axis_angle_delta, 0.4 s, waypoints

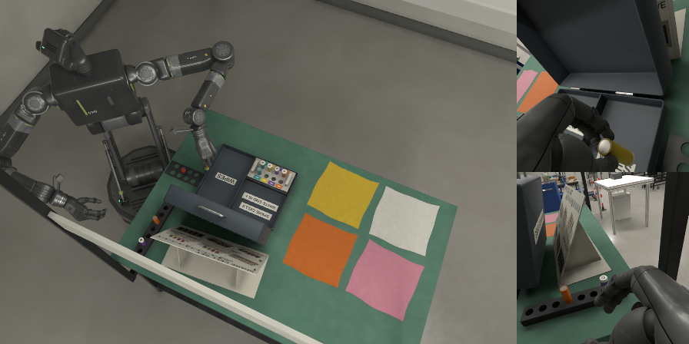R 446 -104 971, -15 70 -70, 96 27 7, 38, tips 15 20 124, 24 73 125, 6 73 125, -10 40 66, -21 39 60. L 365 357 959, 0 0 -100, -100 -9 0, 12, tips 15 -34 125, 24 -63 125, 6 -59 125, -10 -43 56, -22 -42 51. Base. Camera 1252 339 2564, -43 12 -90, 30 95 -1

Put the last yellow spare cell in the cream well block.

right position: 2.3 2.4 -0.9; rotation: -0.95 -0.26 0.17 16.2; gripper: 3.8; thumb: 0.0 0.0 0.0; index: 0.0 -0.1 0.0; middle: 0.0 0.0 0.0; ring: 0.0 0.0 0.0; little: 0.0 0.0 0.0
left position: 0.2 8.2 0.0; rotation: 0.11 -0.43 0.90 1.0; gripper: 0.1; thumb: 0.0 -1.4 -0.5; index: -0.1 0.8 -0.3; middle: 0.1 0.7 -0.3; ring: 0.0 0.0 0.0; little: 0.0 0.0 0.0
base: 0.0 0.0 0.0
